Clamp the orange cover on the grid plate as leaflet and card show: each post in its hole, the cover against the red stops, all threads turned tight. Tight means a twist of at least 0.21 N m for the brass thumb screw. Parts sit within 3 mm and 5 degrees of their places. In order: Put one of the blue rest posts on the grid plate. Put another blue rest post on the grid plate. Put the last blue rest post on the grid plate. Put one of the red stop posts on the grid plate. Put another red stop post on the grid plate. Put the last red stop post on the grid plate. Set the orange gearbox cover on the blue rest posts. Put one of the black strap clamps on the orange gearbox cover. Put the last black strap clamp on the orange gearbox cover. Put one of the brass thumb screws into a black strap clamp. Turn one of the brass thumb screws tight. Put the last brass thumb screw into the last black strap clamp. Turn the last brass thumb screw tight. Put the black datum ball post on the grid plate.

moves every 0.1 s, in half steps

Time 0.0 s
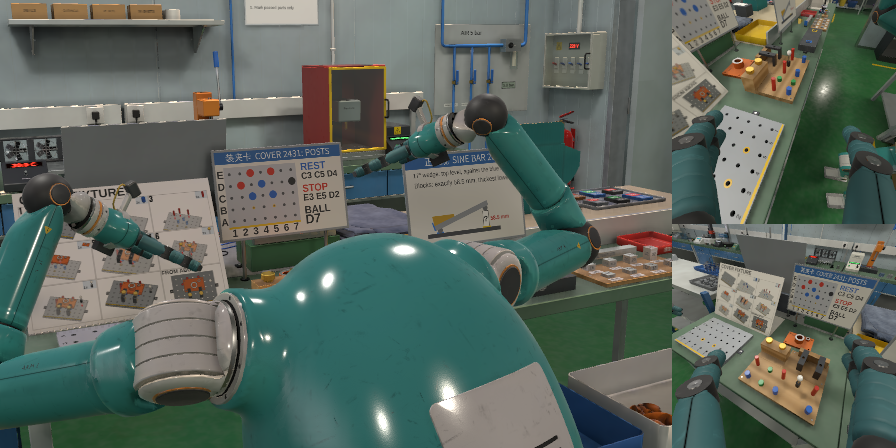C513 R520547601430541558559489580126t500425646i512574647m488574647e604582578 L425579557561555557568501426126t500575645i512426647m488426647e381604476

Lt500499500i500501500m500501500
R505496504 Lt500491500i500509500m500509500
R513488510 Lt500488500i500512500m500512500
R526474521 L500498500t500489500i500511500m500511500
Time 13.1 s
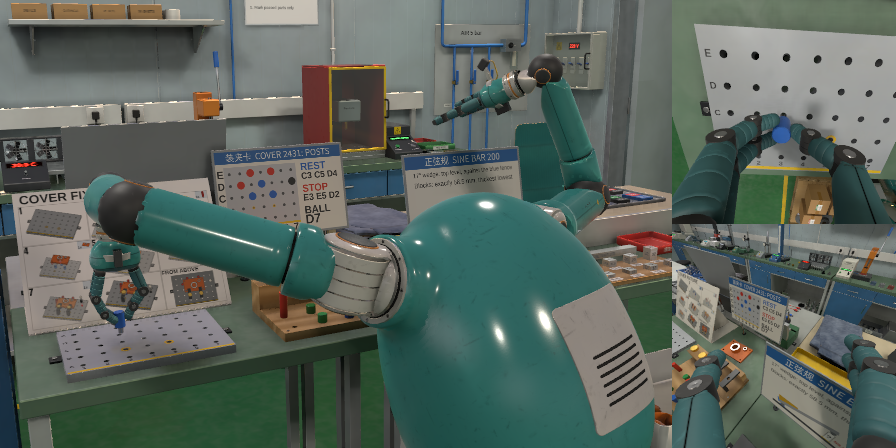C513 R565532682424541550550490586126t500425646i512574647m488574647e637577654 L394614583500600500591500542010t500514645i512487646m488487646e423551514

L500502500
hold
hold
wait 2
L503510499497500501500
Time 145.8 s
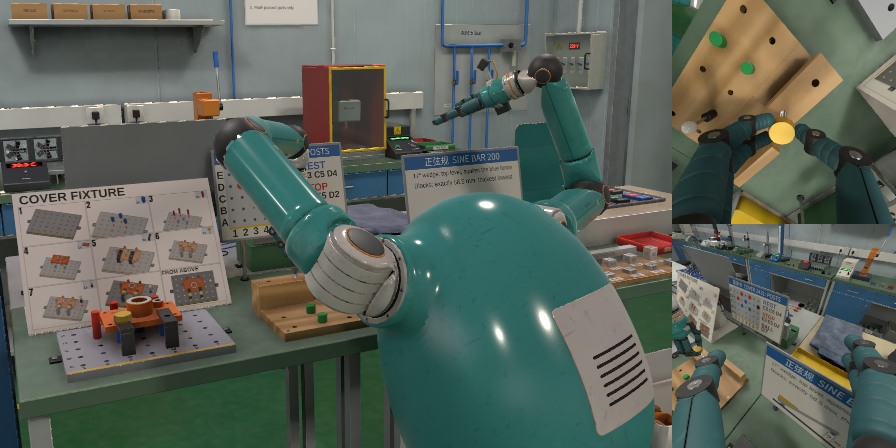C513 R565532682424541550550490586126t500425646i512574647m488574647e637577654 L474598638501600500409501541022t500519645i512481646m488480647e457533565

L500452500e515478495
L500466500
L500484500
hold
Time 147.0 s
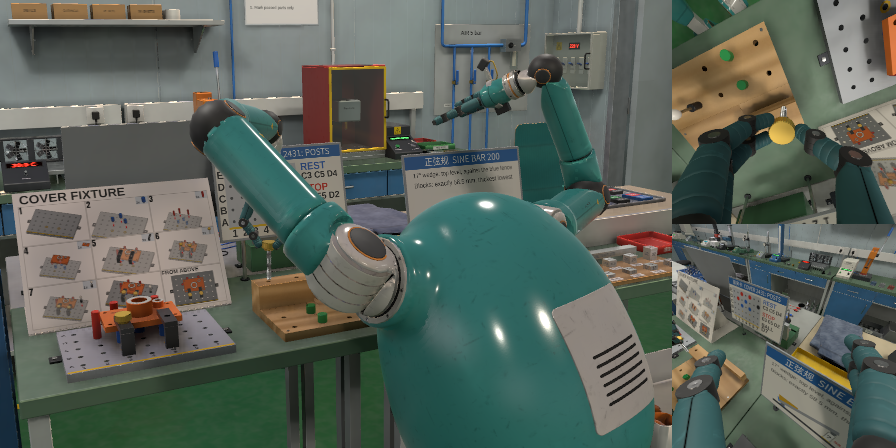C513 R565532682424541550550490586126t500425646i512574647m488574647e637577654 L459591623500600500400500496022t500519645i512481646m488480647e449525549

L426502426498434499500
L428502427498434499500e460500426
L426502426500436500500e456512425
L426500426499436502500e461516425
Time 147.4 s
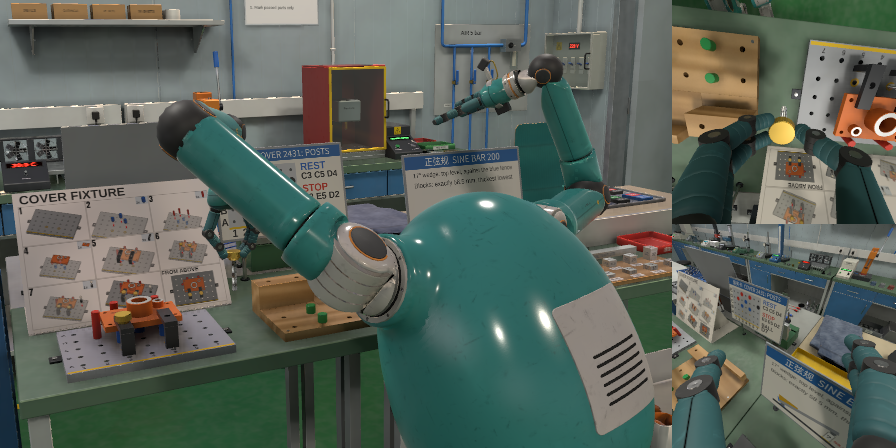C513 R565532682424541550550490586126t500425646i512574647m488574647e637577654 L443591607500600500414501449022t500519645i512481646m488480647e440525533

L426500426497434501500
L426500426498434499500e474516430
L427502429500436500500e474522430
L434502433499442502500
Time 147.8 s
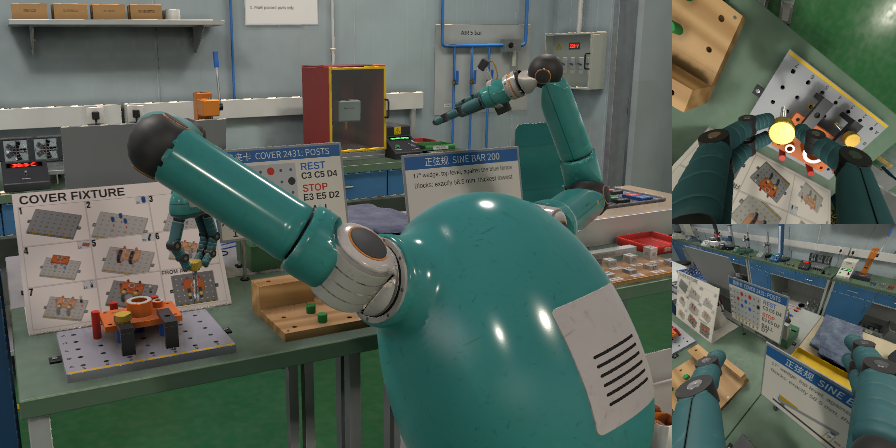C513 R565532682424541550550490586126t500425646i512574647m488574647e637577654 L426592591500600500449500414022t500519645i512481646m488480647e433529517

L443500443499450502500
L461500461500464500500
L477500476498480499500
L489498489497490501500
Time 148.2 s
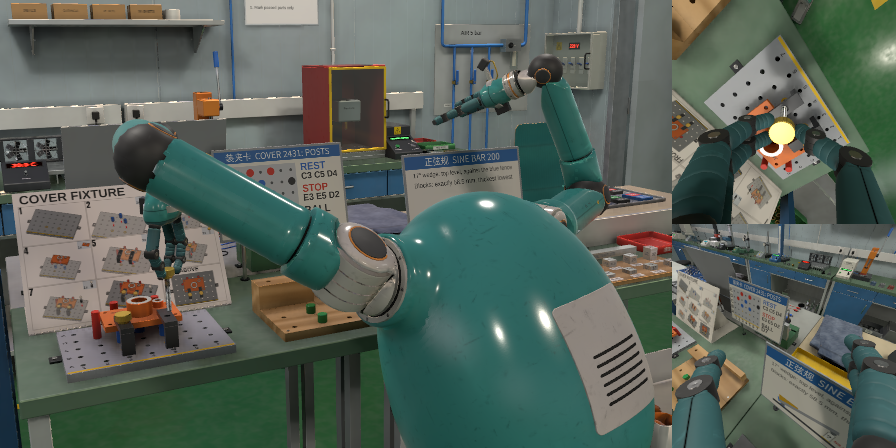C513 R565532682424541550550490586126t500425646i512574647m488574647e637577654 L417592582500600500475500403022t500519645i512481646m488480647e431531509

L495498496
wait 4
Lt500492497i500506498
hold
hold
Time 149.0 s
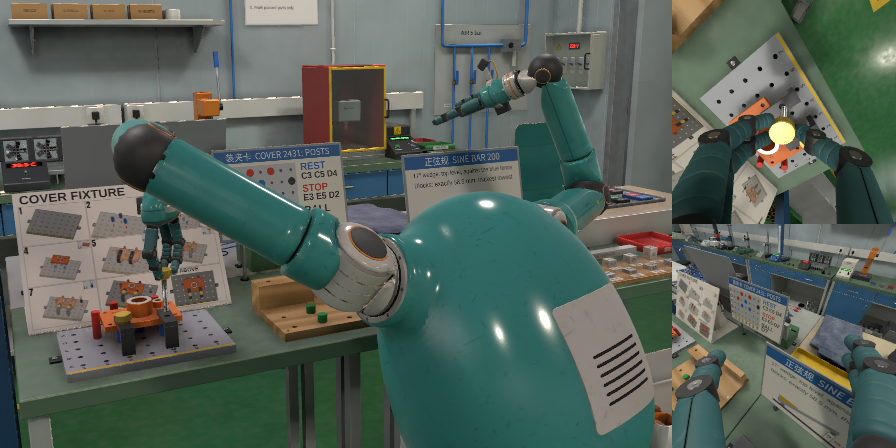C513 R565532682424541550550490586126t500425646i512574647m488574647e637577654 L416592581500600499476499403022t500520645i512481646m488480647e431531508

L502506501506500500500
L503514499508500501500
L501516498506500500500
L500514500
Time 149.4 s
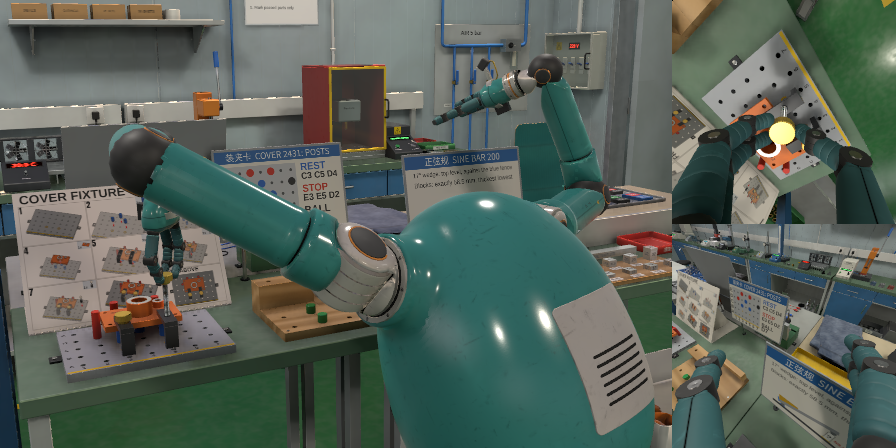C513 R565532682424541550550490586126t500425646i512574647m488574647e637577654 L416595581499600504476503403022t500520645i512481646m488480646e431532506

L502510501
hold
hold
hold
L500512500
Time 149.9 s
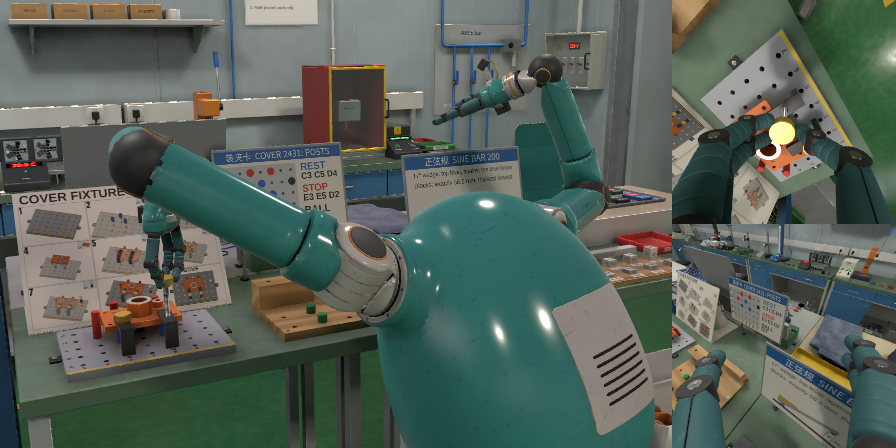C513 R565532682424541550550490586126t500425646i512574647m488574647e637577654 L417596581499600504476503403022t500520645i512481646m488480646e431532506

L500528500
L500544500
L500550500
L501540498
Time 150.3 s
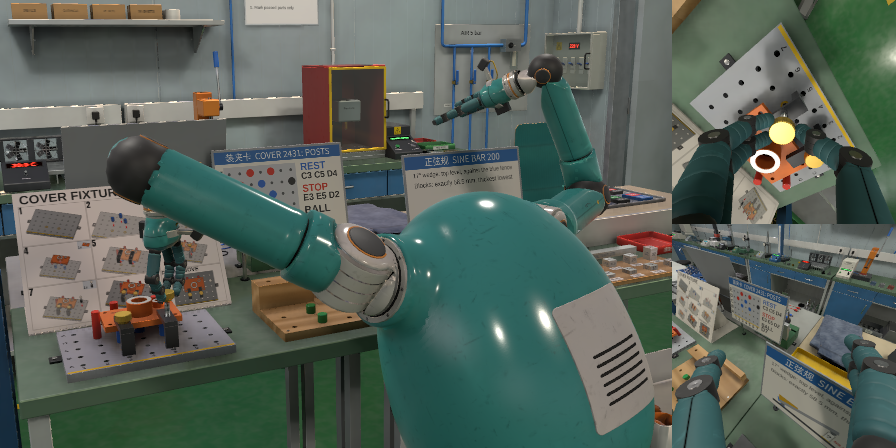C513 R565532682424542550550490586126t500425646i512574647m488574647e637577654 L417604581499600504476503403022t500520645i512481646m488480646e429535506

L501526498
L500516500
L500512500
L500506500
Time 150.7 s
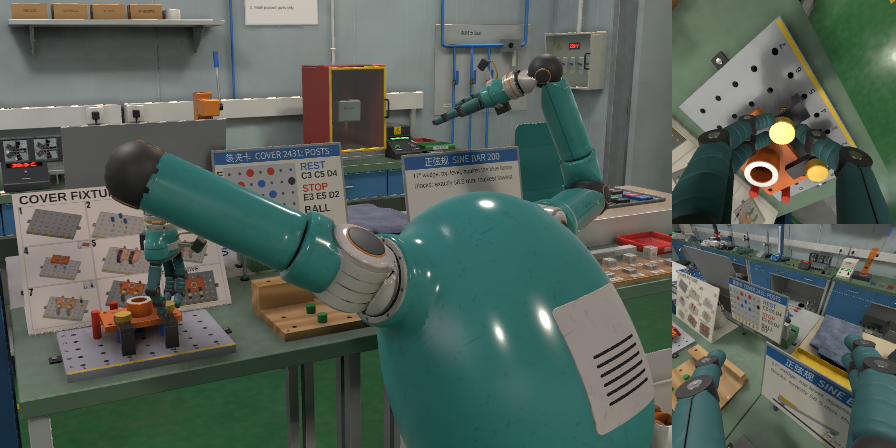C513 R565532682424541550550490586126t500425646i512574647m488574647e637577654 L417609581499600503476503403022t500520645i512482646m488480646e428536507

Lt500490497i500507498m500509497
hold
Lm500510497
L500500500500508500500
L499500502500550500500m500509497e499502502
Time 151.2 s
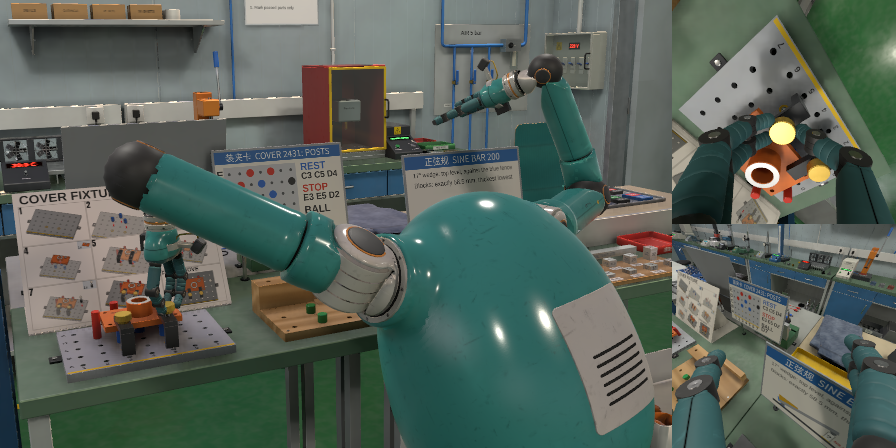C513 R565532682424541550550490586126t500425646i512574647m488574647e637577654 L417609581500600504469503405022t500520645i512482646m488481646e428536506

L497500503500594500500
L497500503500614500500
L497500503500620500500t500490497i500506498m500508497e494512504
L498500506500620500500t500491497
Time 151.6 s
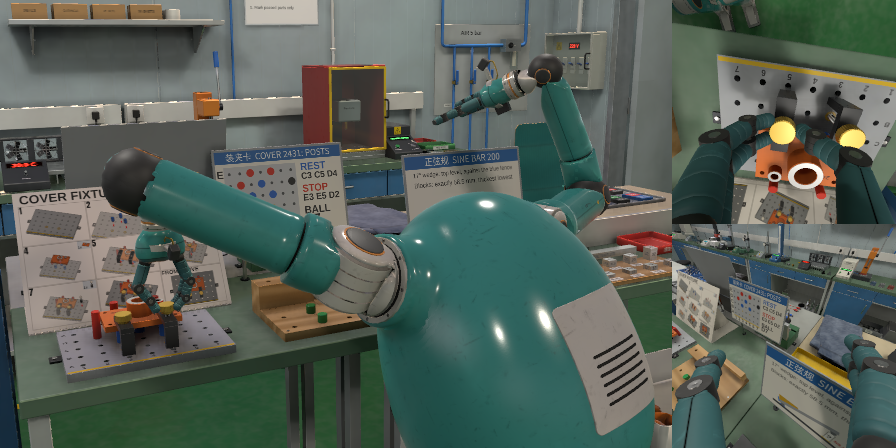C513 R565532682424541550550490586126t500425646i512574647m488574647e637577654 L416609581502600502408503460022t500520645i512482646m488481646e427539507

L498500506500620500500i500505498
L499500508500620500500m500507497e496510511
L499500508502620501500e497506512
L502500507502620501500t500491497i500507498m500508497e496508509
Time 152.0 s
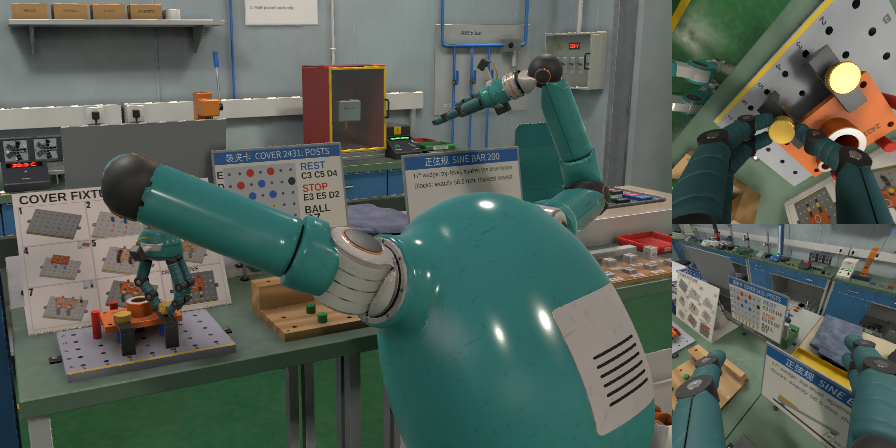C513 R565532682424542550550490586126t500425646i512574647m488574647e637577654 L416609582503600500412503547022t500519645i512480646m488480646e426541509

L502500507500620500500t500490496i500509497m500510497
L503500508500620500500t500489496i500510497
L504500506500620500500e498506506
L504500506500620500500t500489496i500511497m500512496
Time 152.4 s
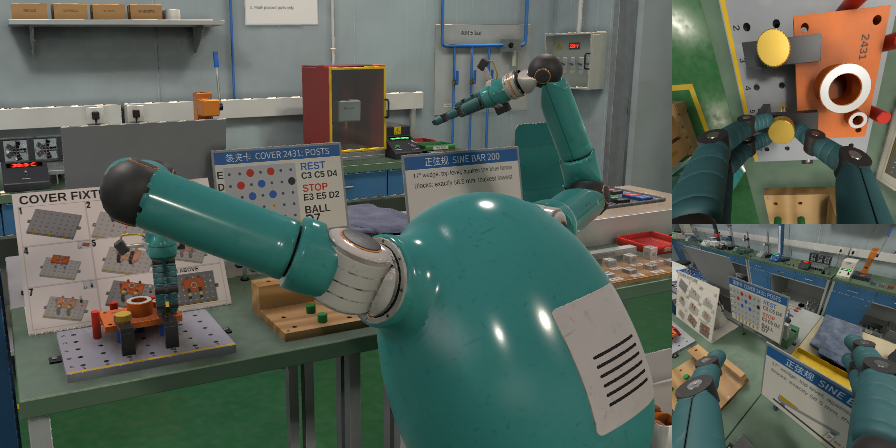C513 R565532682424541550550489586126t500425646i512574647m488574647e637577654 L416609582502600497482503598021t500519645i512480646m488480646e425543510

L506500507500620500500
L507500505500620500500e497506501
L505500504501620498500e499504497
L506500502501620498500
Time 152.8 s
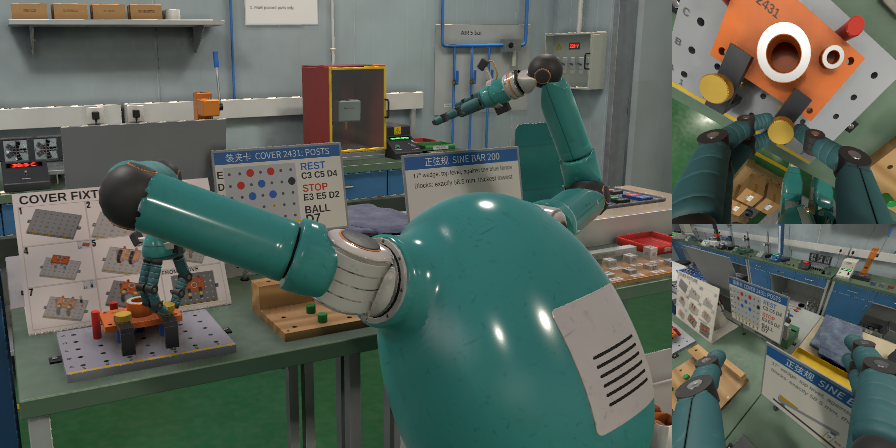C513 R565532682424542550550490586126t500425646i512574647m488574647e637577654 L417609582499600496565503576021t500518645i512480646m488480646e425545511

L506500502502620501500
L506500502502620501500t500491497m500511497e497506490
L504498501500620500500
L504500501500622500500
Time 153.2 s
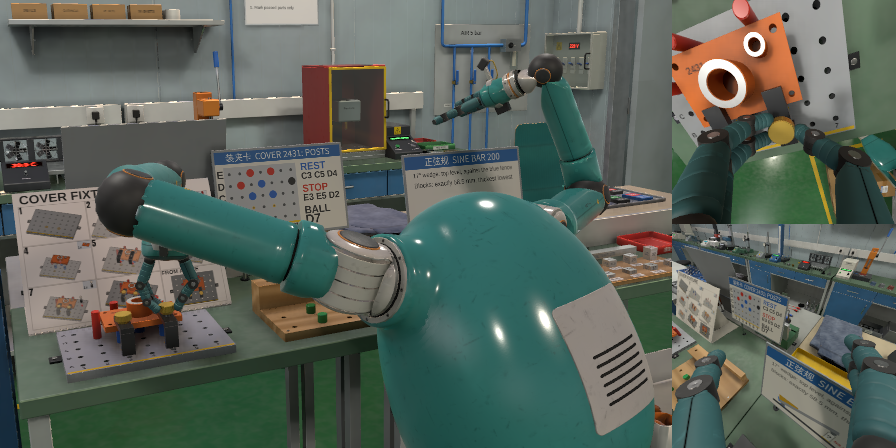C513 R565532682424541550550489586126t500425646i512574647m488574647e637577654 L417609582496600499600504496021t500519645i512481646m488480646e424546508

L504500500501622498500e499506487
L503500499501620498500t500491497i500509497m500510496
L502500501500612500500t500494498i500507498m500507498
L502500501500570500500t500498499i500502499m500502499
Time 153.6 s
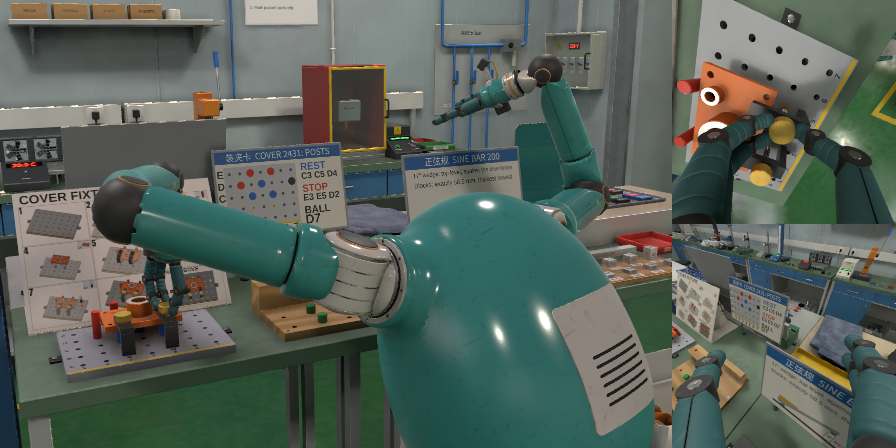C513 R565532682424542550550490586126t500425646i512574647m488574647e637577654 L417609581497600502564504423022t500520645i512481646m488480646e423548506

L504500501500526500500t500501500i500499500m500499500
Lt500501500i500498500m500497500
Lt500503500i500497500m500497500
Lt500503500i500496500m500497500
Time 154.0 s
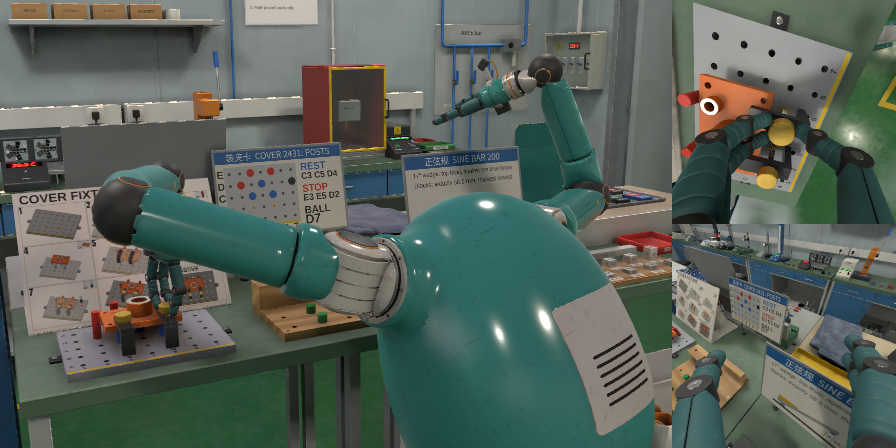C513 R565532682424541550550490586126t500425646i512574647m488574647e637577654 L417609581497600502560504420027t500522645i512478646m488477646e423549506

Lm500497500
Lt500502500m500499500
L500500500500492500500t500502500
L499500502500450500500t500502500i500499500e502494507
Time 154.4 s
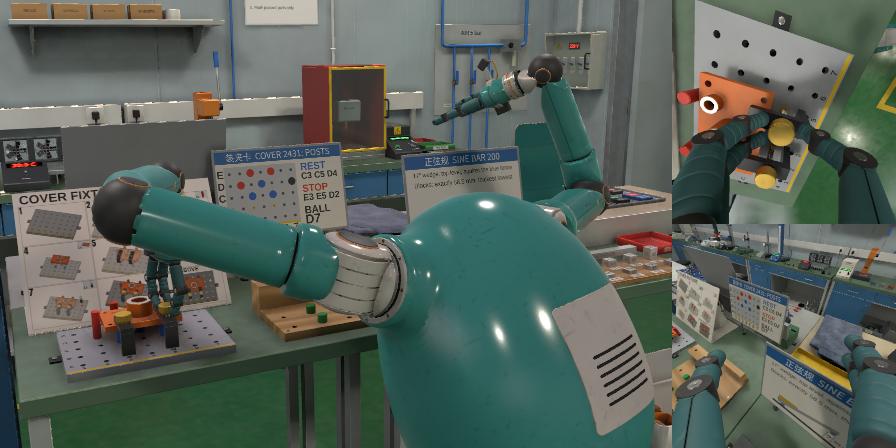C513 R565532682424541550550490586126t500425646i512574647m488574647e637577654 L417609581497600502566504425032t500525645i512476646m488475646e423549506

L501500503500406500500
L500500504500384500500e504488512
L500500504500380500500
L500500504500380500500
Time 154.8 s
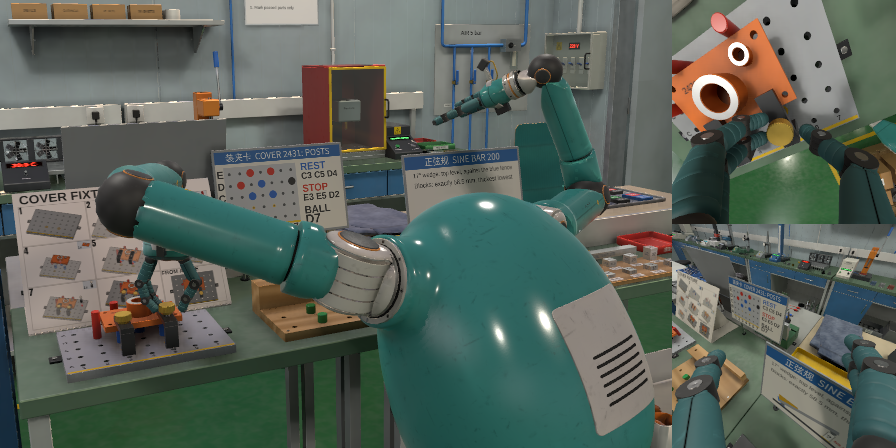C513 R565532682424542550550490586126t500425646i512574647m488574647e637577654 L418609582497600499600503500034t500526645i512475646m488475646e424547508

L499500504500382500500e503490510
L497500501500382500500
L497500501500380500500
L497500503500380500500e504490506
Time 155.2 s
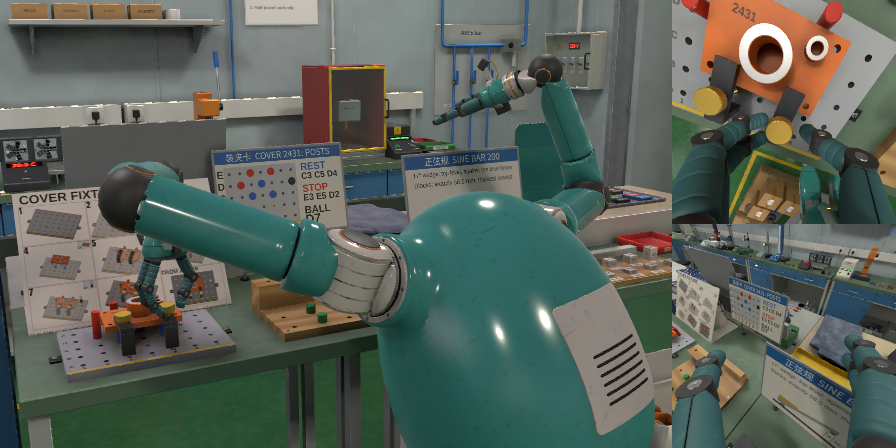C513 R565532682424541550550490586126t500425646i512574647m488574647e637577654 L417609583499600497562503578034t500526645i512475646m488475646e424545510

L497500503500382500500
L497500501500382500500
L496500499500380500500
L496498499500380500500e506486496
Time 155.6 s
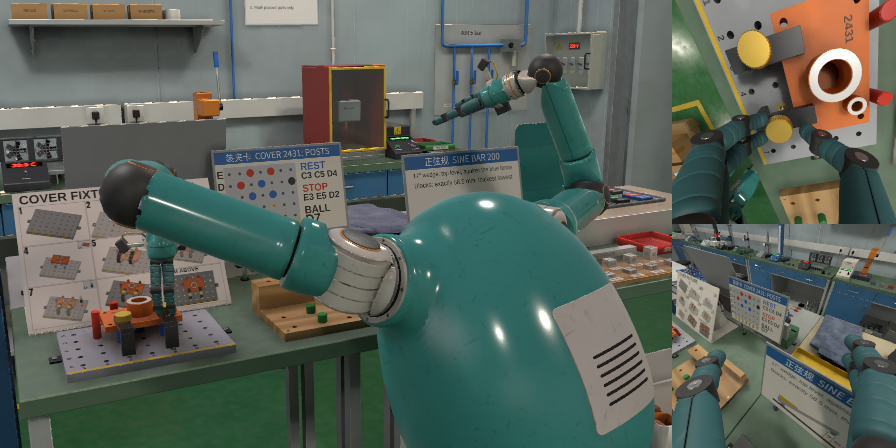C513 R565532682424542550550490586126t500425646i512574647m488574647e637577654 L416609583502600497478503597034t500526645i512475646m488475646e425544511

L497500497499380502500
L499500497499382502500
L499500497500382500500
L499500497500380500500
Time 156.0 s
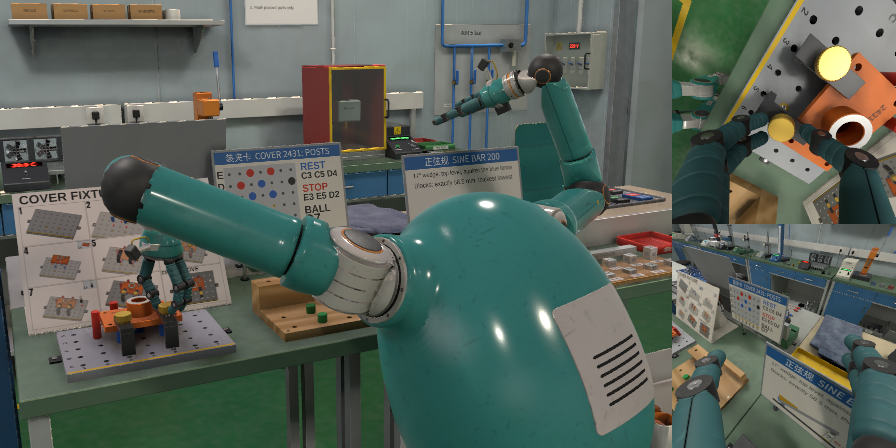C513 R565532682424541550550490586126t500425646i512574647m488574647e637577654 L416609582503600500410503543034t500526645i512475646m488475646e426542510

L500500496500380500500e506486490
L500500496500380500500
L500498496502380501500
L501500496500382500500e506488491
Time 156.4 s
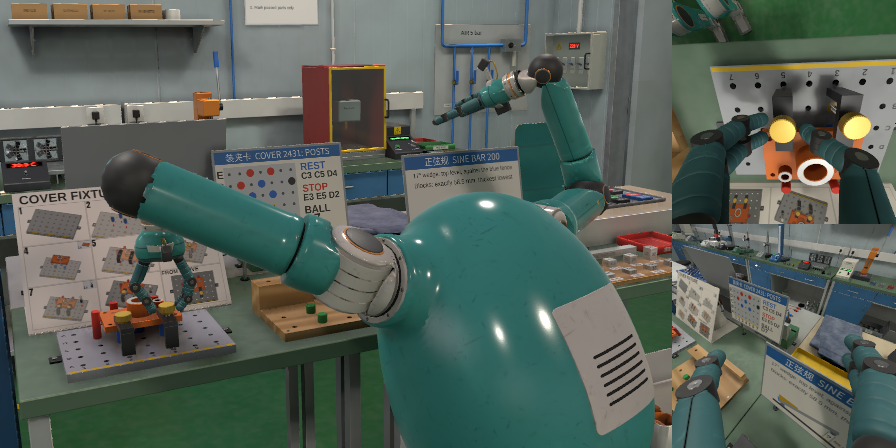C513 R565532682424541550550490586126t500425646i512574647m488574647e637577654 L416609581502600503410503456034t500526645i512475646m488475646e427540507

L503500497500382500500
L504500500500380500500
L503502499500388500500t500496500i500504500m500504500e508486501
L503500499500430500500i500505500m500505500
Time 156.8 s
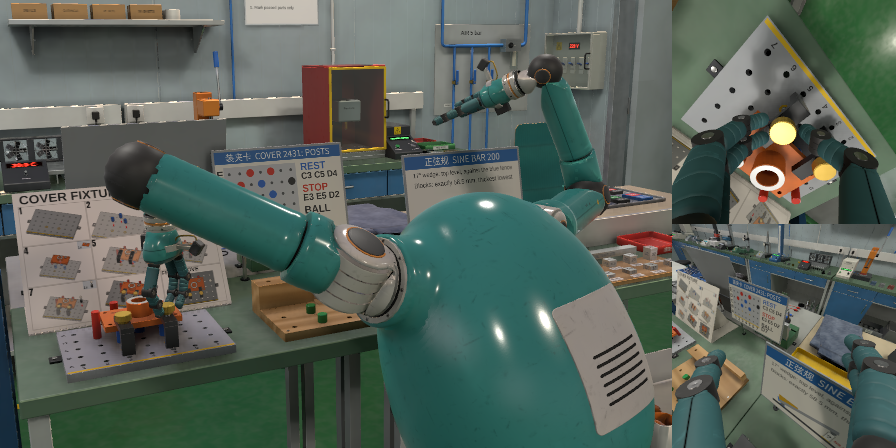C513 R565532682424542550550490586126t500425646i512574647m488574647e637577654 L417610581499600503471503404030t500524645i512477646m488477646e428537507

Lt500495500
Lt500499500i500501500m500501500
Lt500495499i500503499m500503499
Lt500490497i500507498m500507498
L497500501500508500500
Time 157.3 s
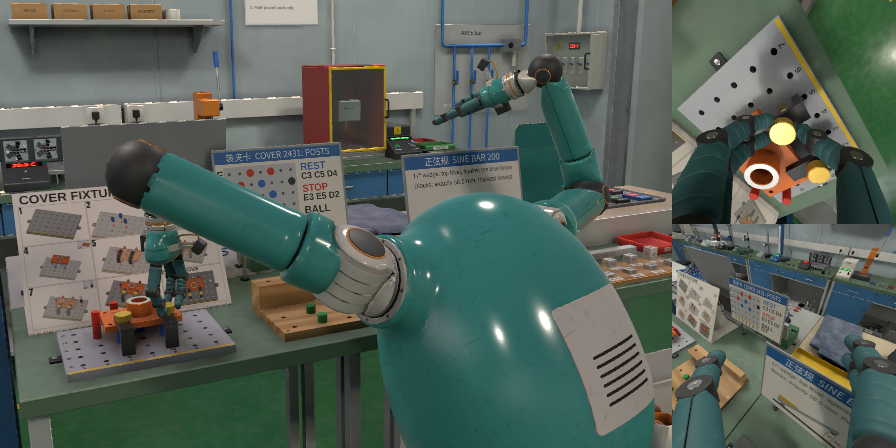C513 R565532682424541550550490586126t500425646i512574647m488574647e637577654 L417609581499600503475503403023t500520645i512481646m488480646e429536507

L497500501500550500500t500493497i500504499
L497500503500594500500t500492497i500504499m500507498
L497500503500616500500t500491496i500505498e495510502
L496500505500620500500t500489496i500507498m500509497
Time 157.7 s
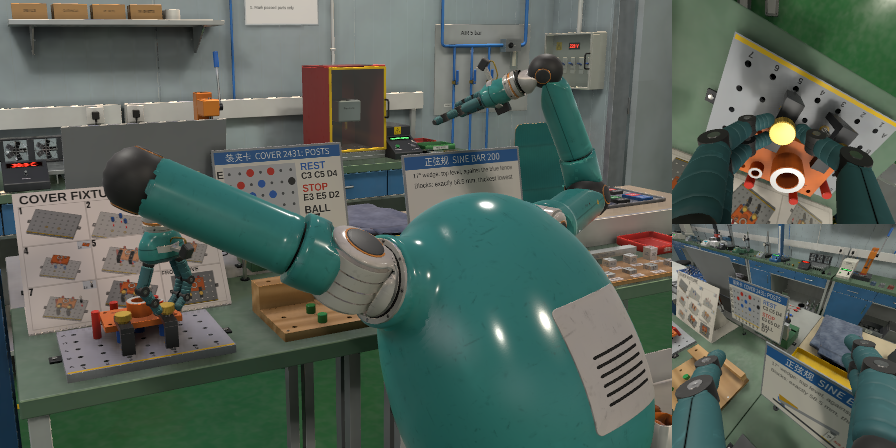C513 R565532682424541550550490586126t500425646i512574647m488574647e637577654 L416609581501600503426503433022t500520645i512482646m488480646e428538507

L497500507500620500500t500487495i500508497m500510496
L497500507500620500500m500510497
L499500508500620500500t500486495i500509497m500511497e496508511
L501498509500620500500e497504512
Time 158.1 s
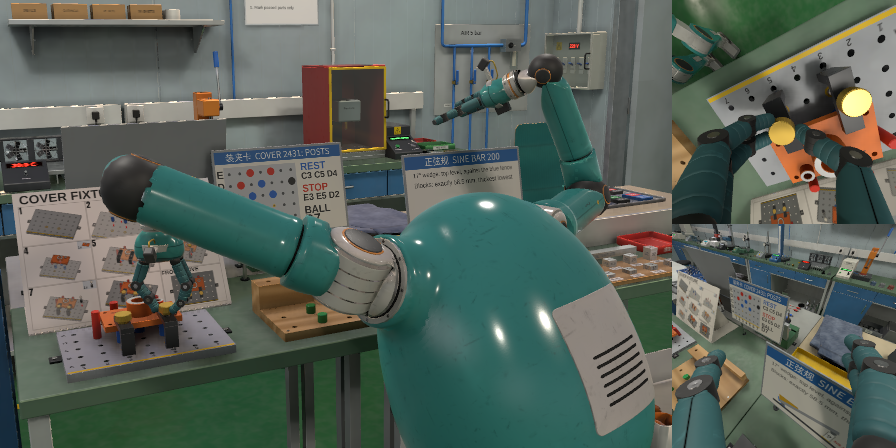C513 R565532682424541550550489586126t500425646i512574647m488574647e637577654 L416610581503600500401503516021t500519645i512482645m488480646e426541508

L501498509500620500500e497506512
L503498510502622501500e496508509
L505498508502622501500e496508509
L505500508500620500500t500489496e497508507
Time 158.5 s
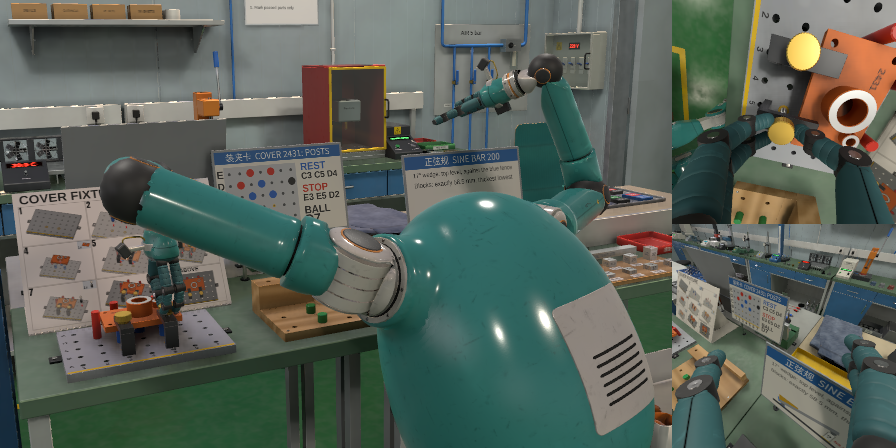C513 R565532682424541550550489586126t500425646i512574647m488574647e637577654 L416609582502600498451503587021t500518645i512481646m488480646e426543510

L508500507500620500500e497508507
L509498506500622500500e497508503
L509500506501622498500e497508503
L507500503501620498500e497506501
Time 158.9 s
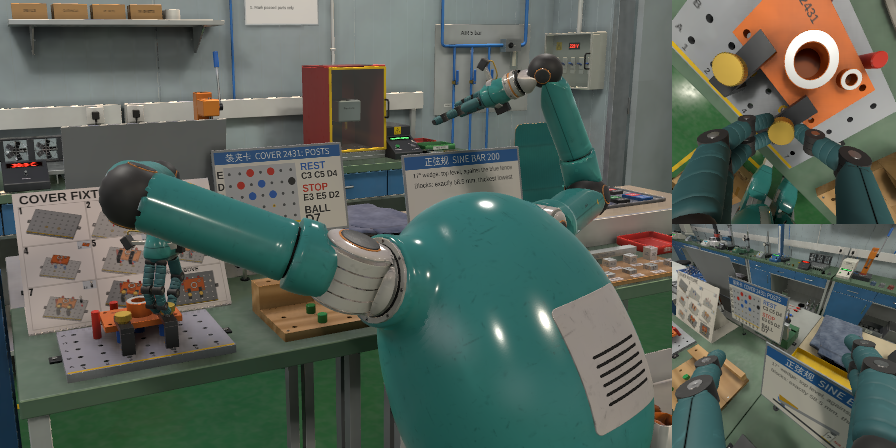C513 R564532682424541550550489586126t500425646i512574647m488574647e637577654 L416610582500600496538503592021t500518645i512481646m488480646e425544511

L507498503500620500500t500490497i500509498e498506495
L508500501500622500500t500491497m500511497e497508490
L506500500500622500500e497508490
L504500500501620498500t500492497i500508497m500509497
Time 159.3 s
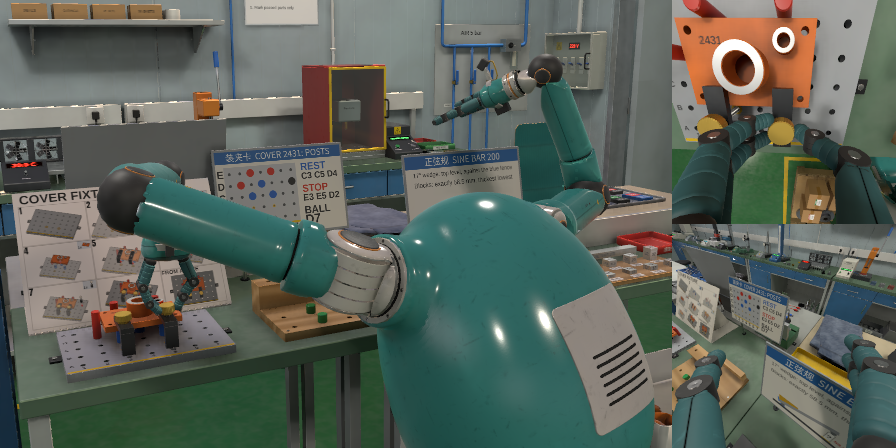C513 R565532682424542550550490586126t500425646i512574647m488574647e637577654 L417610582497600498596504528021t500518645i512481646m488479647e424546509

L505500498501620498500t500493497i500507497
L503500497500620500500t500494498i500506498m500508498e498506489
L503500499500620500500
L503500499500612500500t500495498i500504499m500507498
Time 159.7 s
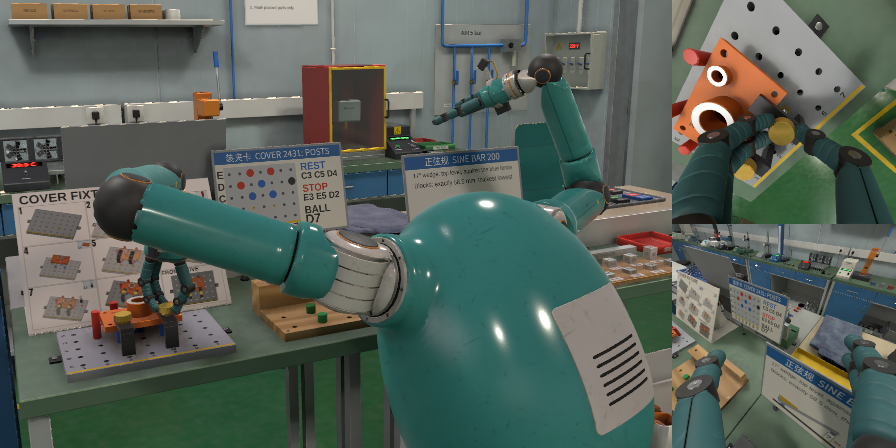C513 R565532682424541550550490586126t500425646i512574647m488574647e637577654 L417610582496600501582504442021t500519645i512482646m488480647e424548507

L501500498500572500500t500498499i500501499m500502499
Lt500501500i500499500m500499500
Lt500502500i500498500m500498500
Lt500503500i500497500m500496500
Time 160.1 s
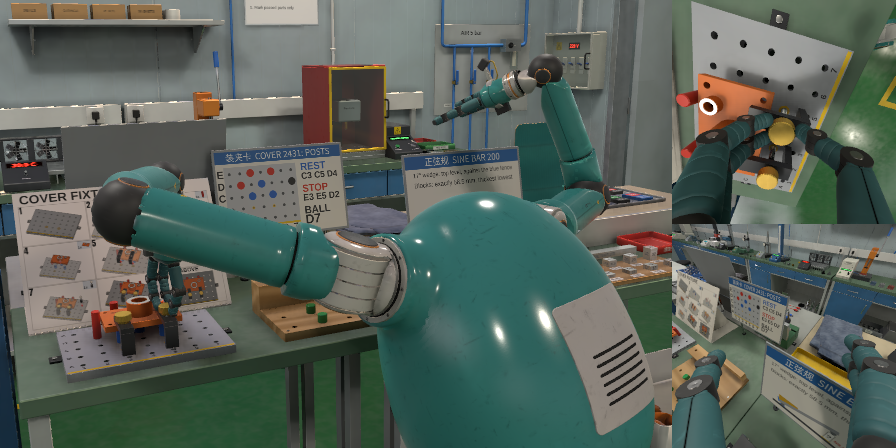C513 R565532682424541550550490586126t500425646i512574647m488574647e637577654 L417610581497600502560504420025t500521645i512480646m488478647e423549506

Lt500503500i500496500m500496500
Li500497500
Lt500502500i500498500m500499500
Lt500502500i500498500
Lt500502500
Li500499501
hold
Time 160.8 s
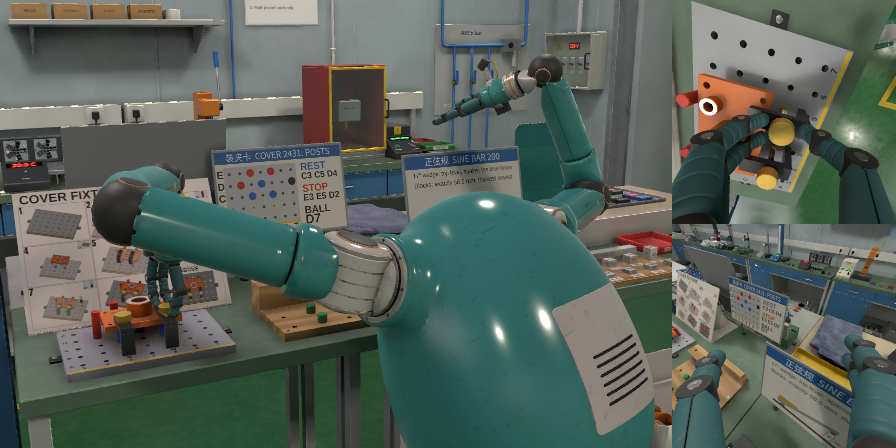C513 R565532682424541550550490586126t500425646i512574647m488574647e637577654 L417610581497600502560504420033t500526645i512475646m488475647e423549506

hold
L501500503500452500500e504488506
L503500503500402500500
L503498503500382500500
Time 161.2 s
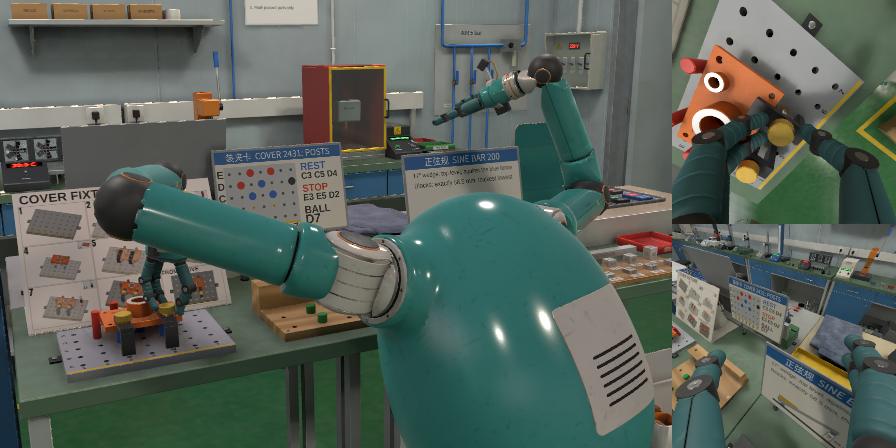C513 R565532682424542550550490586126t500425646i512574647m488574647e637577654 L418610582496600500590504456034t500526645i512475647m488475647e424547507

L499500502500380500500
L499500504500380500500e504488512
L499500504500380500500
L499500504502380501500
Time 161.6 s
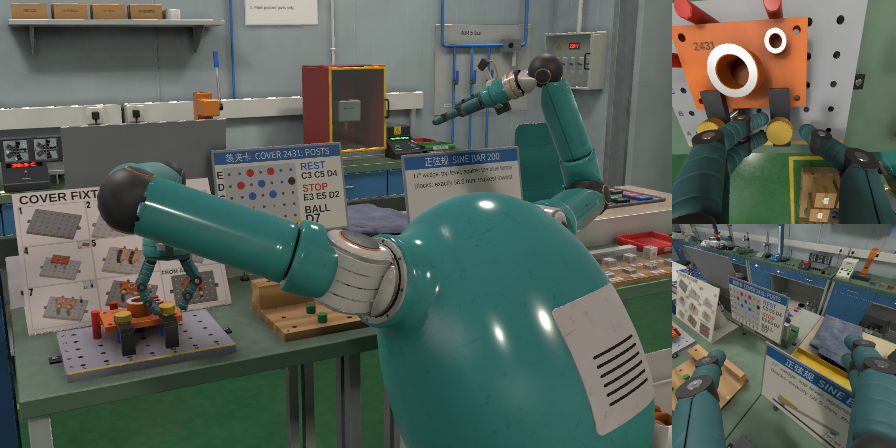C513 R565532682424541550550490586126t500425646i512574647m488574647e637577654 L417609582497600497590504543034t500526645i512475647m488475647e424546510

L497502503502380501500
L497500503500380500500e503490508
L497498501500382500500
L497498501500382500500
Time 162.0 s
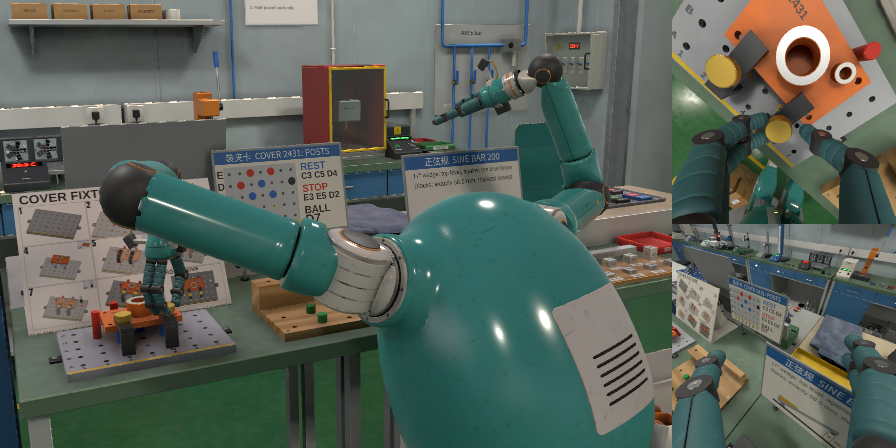C513 R565532682424541550550490586126t500425646i512574647m488574647e637577654 L417609583500600497523503597034t500526645i512475647m488475647e425544511

L496502499500380500500e504490500
L496500499500380500500
L496500499500380500500
L497500497500380500500
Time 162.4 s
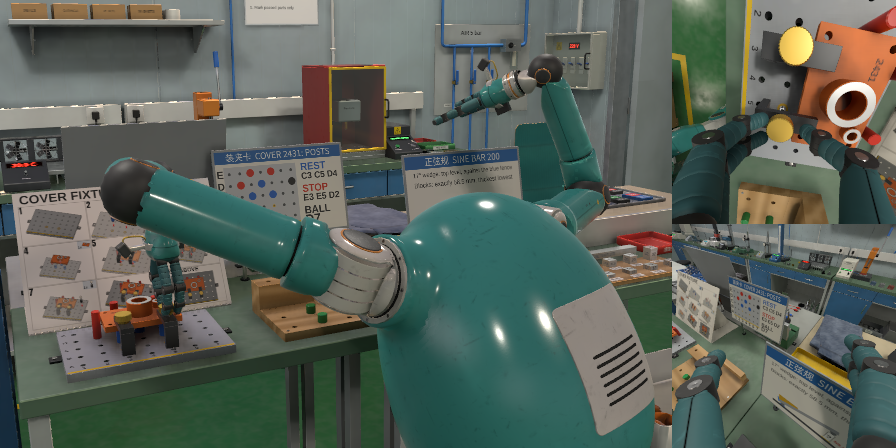C513 R565532682424541550550490586126t500425646i512574647m488574647e637577654 L416610583503600498438503578034t500526645i512475647m488475647e425543510

L499500497500382500500e506488491
L499500497500382500500
L500500496500380500500
L500500496500380500500
